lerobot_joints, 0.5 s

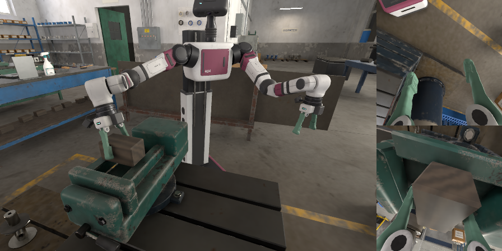R joints 17 69 72 79 -81 -56, 438 -577 847, 34 14 -93, -66 74 -13, 85. L joints 52 6 62 11 -112 13, 562 211 817, 0 0 -100, 0 100 0, 100. Torso joints 677. Camera 1022 -596 1179, -82 39 -41, 43 90 0
{"right_j1.pos": 16.7, "right_j2.pos": 69.3, "right_j3.pos": 71.5, "right_j4.pos": 78.7, "right_j5.pos": -80.9, "right_j6.pos": -56.0, "right_grip.pos": 85, "left_j1.pos": 52.4, "left_j2.pos": 6.3, "left_j3.pos": 62.4, "left_j4.pos": 11.2, "left_j5.pos": -112.4, "left_j6.pos": 13.0, "left_grip.pos": 100, "t1.pos": 677.1}

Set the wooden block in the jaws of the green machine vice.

{"right_j1.pos": 16.7, "right_j2.pos": 68.4, "right_j3.pos": 70.8, "right_j4.pos": 77.9, "right_j5.pos": -80.6, "right_j6.pos": -56.6, "right_grip.pos": 75, "left_j1.pos": 52.4, "left_j2.pos": 6.3, "left_j3.pos": 62.4, "left_j4.pos": 11.2, "left_j5.pos": -112.3, "left_j6.pos": 13.0, "left_grip.pos": 100, "t1.pos": 677.1}
